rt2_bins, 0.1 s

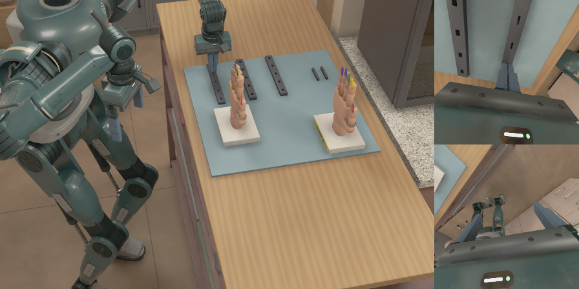R 353 -298 1219, 0 0 -100, 0 -100 0, 110. L 354 299 926, 0 1 -100, -86 -50 -1, 2. Base. Camera 892 -1263 2215, -23 67 -70, 95 32 0

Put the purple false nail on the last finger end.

0 128 128 128 128 128 128 0 128 128 132 128 128 128 254 128 128 128
